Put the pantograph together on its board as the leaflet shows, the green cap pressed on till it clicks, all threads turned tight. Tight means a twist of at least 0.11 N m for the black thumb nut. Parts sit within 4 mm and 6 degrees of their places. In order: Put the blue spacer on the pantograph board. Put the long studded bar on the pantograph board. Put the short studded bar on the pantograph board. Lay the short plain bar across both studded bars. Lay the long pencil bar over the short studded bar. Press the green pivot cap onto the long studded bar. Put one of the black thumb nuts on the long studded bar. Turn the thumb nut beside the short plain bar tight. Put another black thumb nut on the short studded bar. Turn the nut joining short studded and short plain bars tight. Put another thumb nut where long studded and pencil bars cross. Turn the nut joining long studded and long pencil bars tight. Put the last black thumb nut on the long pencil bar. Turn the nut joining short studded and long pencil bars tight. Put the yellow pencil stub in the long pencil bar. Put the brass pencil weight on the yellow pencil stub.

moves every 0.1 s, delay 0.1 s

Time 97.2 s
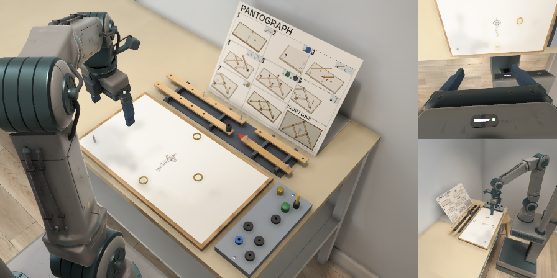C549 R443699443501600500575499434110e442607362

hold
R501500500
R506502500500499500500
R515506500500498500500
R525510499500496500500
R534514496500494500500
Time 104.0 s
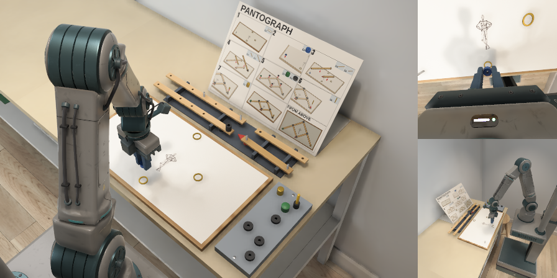C549 R453746441501600499571499429019e452615389

R451500541500515501500
R451500541500515500500
R452501541500515500500
R456502538501514500500
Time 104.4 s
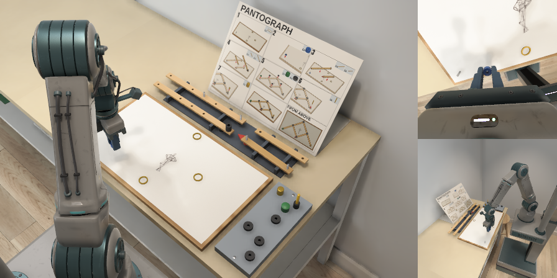C549 R431746459501600499553499415018e442620401

R462504533501512500500
R473506522501508500500
R484508513500505500500
R493505506
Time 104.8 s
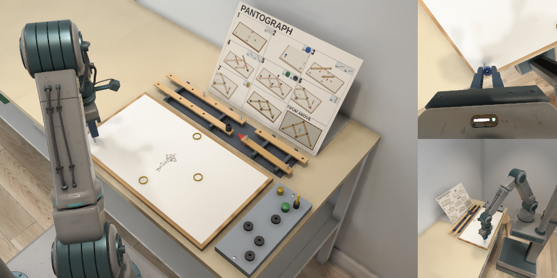C549 R416748471501600499539499408018e433627411

hold
hold
hold
hold
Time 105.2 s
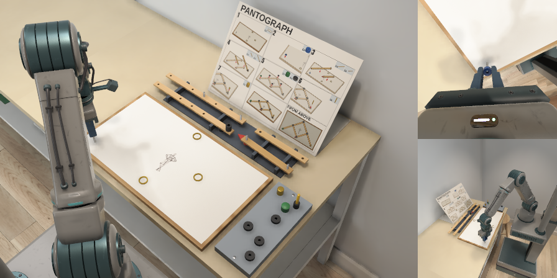C549 R415749472501600499538499407018e432629412

hold
R501502500
R501505500
R501506500
R500506500501500500500
R500505500
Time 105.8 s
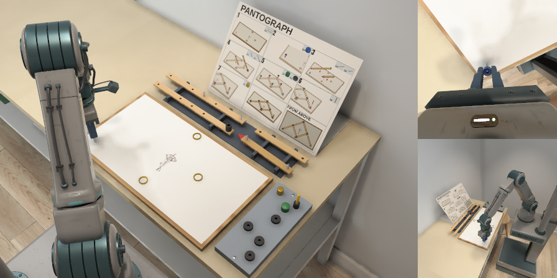C549 R416751472501600499538499407018e431630413

R500505500
R500506500
R500506499
R500505499
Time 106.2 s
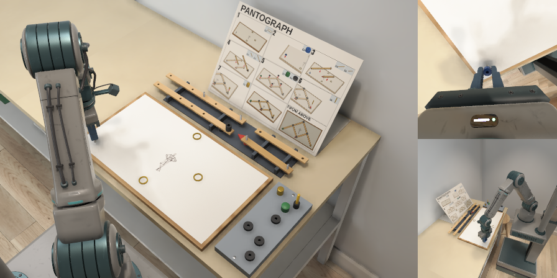C549 R416753472501600500538500407018e431631414

R500505500
R500506500
R500506500
R501505500
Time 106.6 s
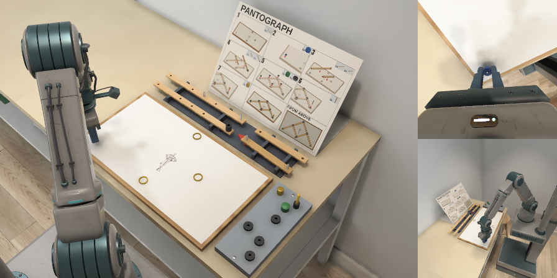C549 R416756472501600500538500407018e431632416

R501505500
R500506500
R500506500
R500505500
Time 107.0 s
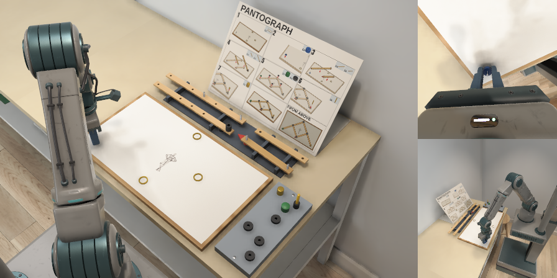C549 R416758472501600500538500407018e430633417

R500505500
hold
R500500500
hold
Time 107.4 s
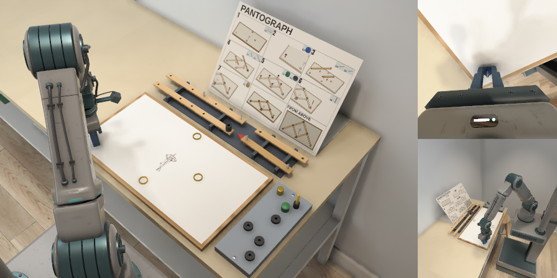C549 R416760472501600500538500407018e430634418

hold
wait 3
R500500499500500500511
hold
hold
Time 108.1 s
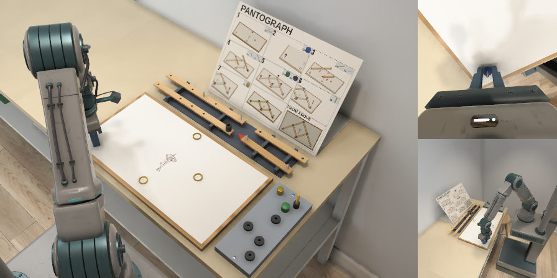C549 R416760472501600500538500407029e430634418

hold
R500498500
R501488501
R503477503500501500500
R512475509500506500500
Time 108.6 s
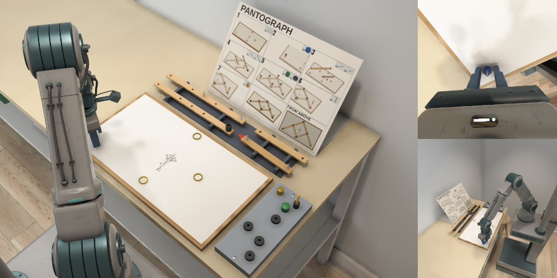C549 R416758472501600500538500408029e430633417

R522480517500511500500
R535487526500516501500
R544493532500520500503
R548498535500522500500
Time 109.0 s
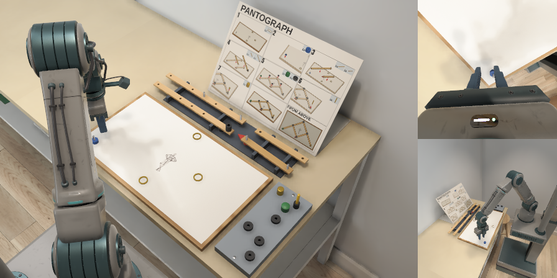C549 R425749480500600500523500403029e435631415

R548500536500522500500
R549500536500522500500
R549500535500523500500
R548500535500523500500
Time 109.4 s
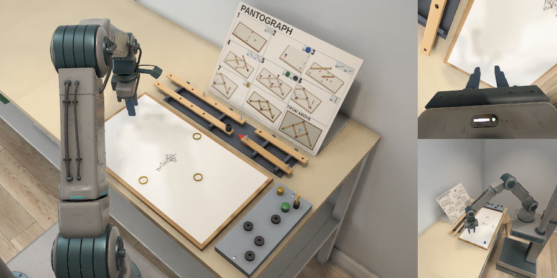C549 R446748495500600500490500401032e441639424

R548501536501522500503
R548501536501522500500
R548501535500522500500
R545502533500521500500
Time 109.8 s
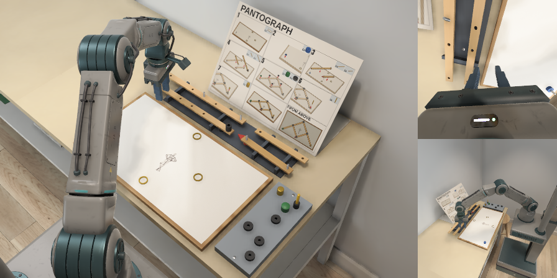C549 R466748511500600500457500410035e449653433

R541504529501518499500
R529506521501513499500
R517508513501508500500
R507506506
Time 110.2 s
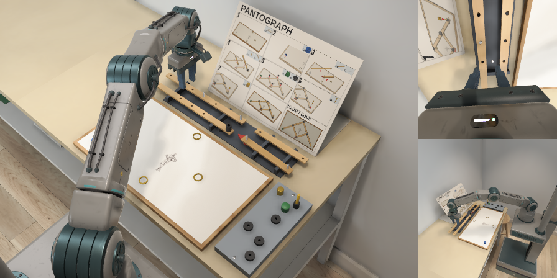C549 R483750523500600499434500425035e458672441

hold
R500499500
hold
R500501500
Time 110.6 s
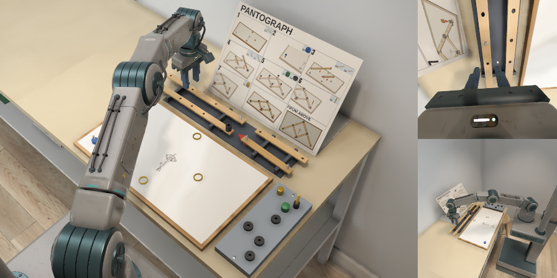C549 R485751525500600500432500427035e460676442

R499507500
R499513500500500499500
R499515499
R499512499
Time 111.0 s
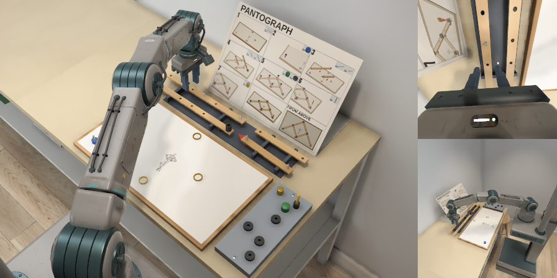C549 R485754525501600500432501426035e460677443

R500508500
R500505500
hold
hold
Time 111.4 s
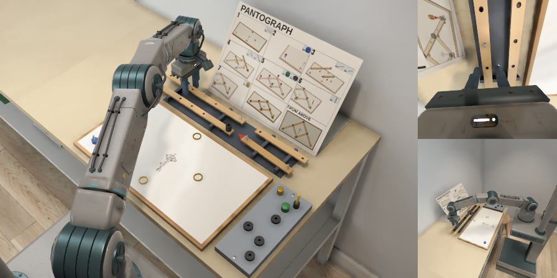C549 R485758525501600500432501426035e459678443

R500500500500500500474
hold
hold
hold
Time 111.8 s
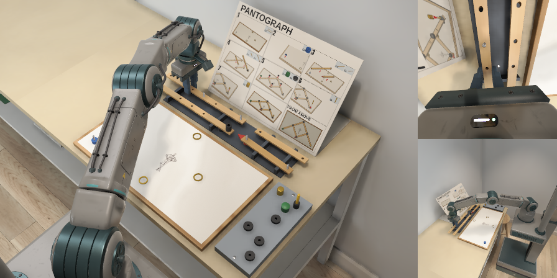C549 R485759525501600500432501426019e459679443

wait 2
R500488500
R499477499
R495473494500497500500
R488478487500494500500
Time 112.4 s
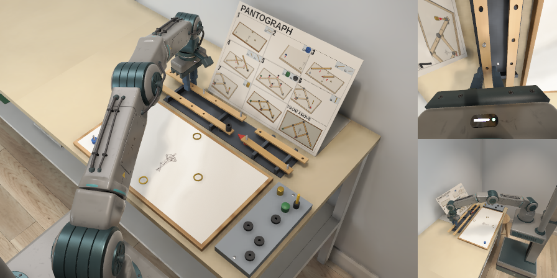C549 R484754525501600500432501427019e459676442

R478484478500490500500
R470489469500486500500
R467494464499484500500
R466497463499484500500
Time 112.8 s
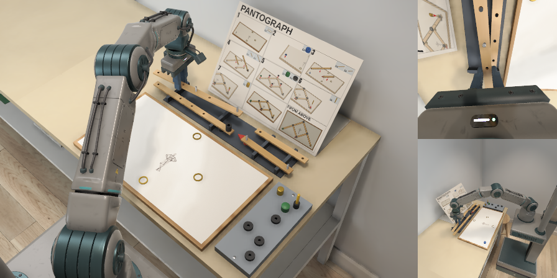C549 R476747516501600501444501417019e453657436

R467500463499484500500e488465477
R466500463500484500500
R467499463500484500500
R466499463499484500500
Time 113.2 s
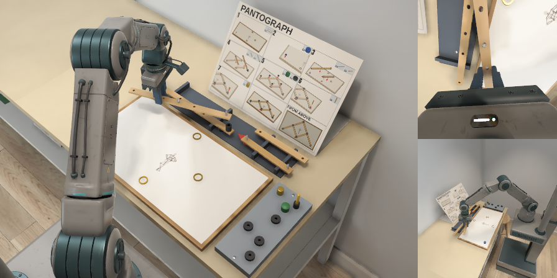C549 R461746499501600501466501406019e447641426

R466500463499484500500
R467501464499484500500
R469503466499485500500
R472506470500486500500
